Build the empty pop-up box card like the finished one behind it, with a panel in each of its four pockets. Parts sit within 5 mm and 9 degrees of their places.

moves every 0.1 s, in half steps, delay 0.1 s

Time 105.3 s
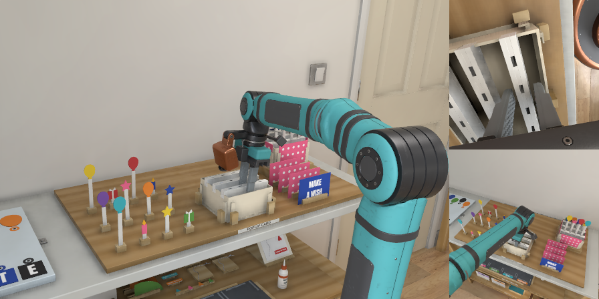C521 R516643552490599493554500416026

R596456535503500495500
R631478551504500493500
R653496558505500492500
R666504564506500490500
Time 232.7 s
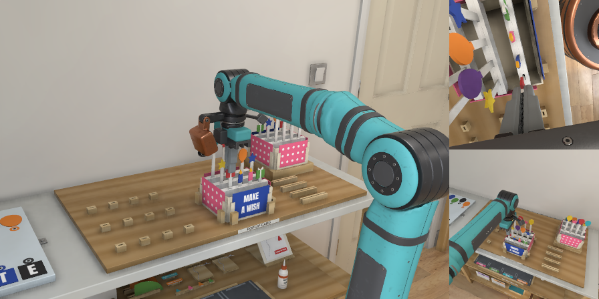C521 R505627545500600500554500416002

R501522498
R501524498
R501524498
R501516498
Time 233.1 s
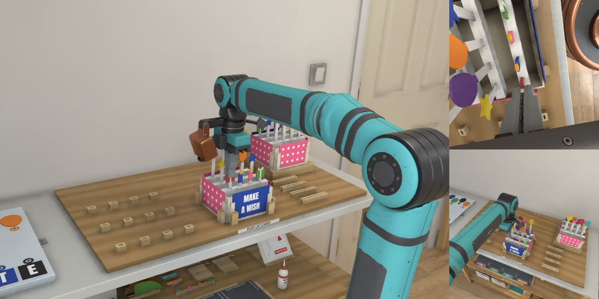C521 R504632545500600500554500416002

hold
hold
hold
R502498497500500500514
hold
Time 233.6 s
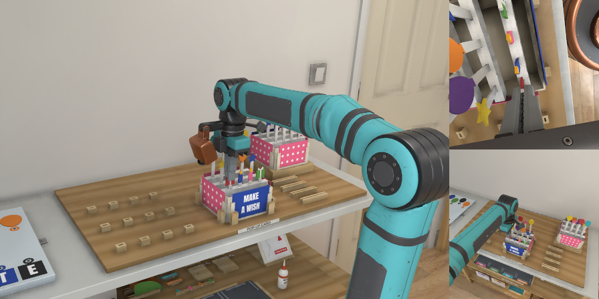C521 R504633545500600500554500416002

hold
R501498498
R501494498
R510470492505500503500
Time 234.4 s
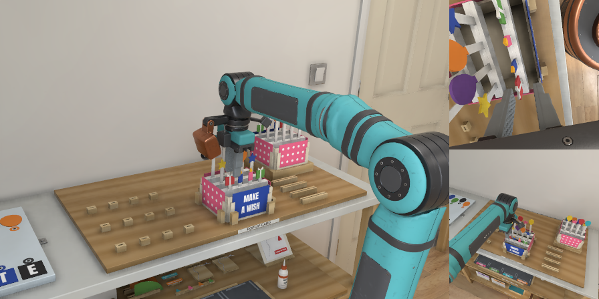C521 R506629544498600503554504416025

R585388448552500533506
R584392449552500530500
R578398452548500528500
R561426463538502522500
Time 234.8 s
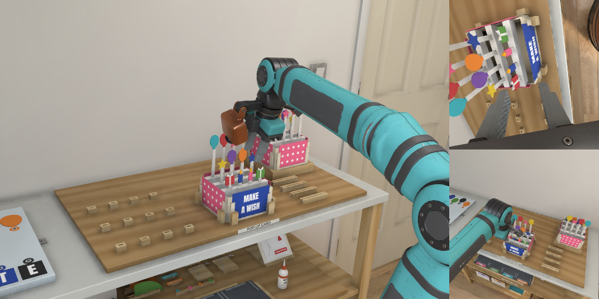C521 R518612537481594528550533420038

R543456473527502517500
R525482487
R512496496507500504500
hold
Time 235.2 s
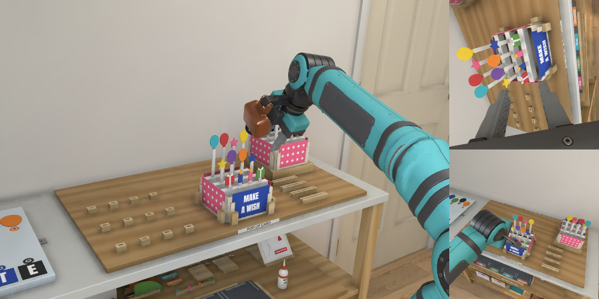C521 R528600531470583547544556430038

hold
hold
hold
hold
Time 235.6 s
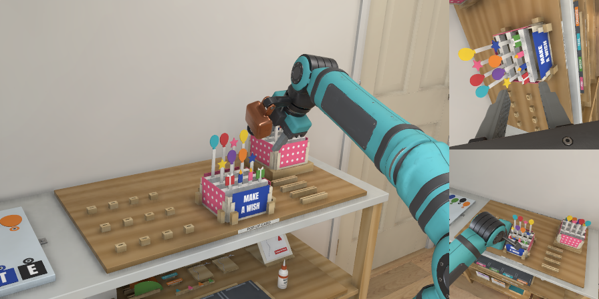C521 R529600531470582548544557430038

R502498501
hold
hold
hold
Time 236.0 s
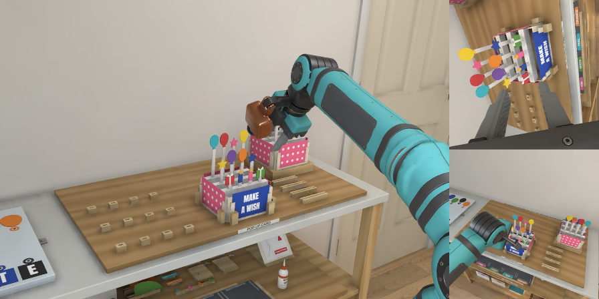C521 R529600531470582548544557430038

hold
hold
hold
hold
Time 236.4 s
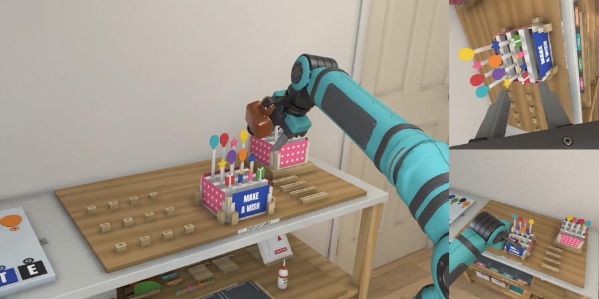C521 R529600531470582548544557430038

done
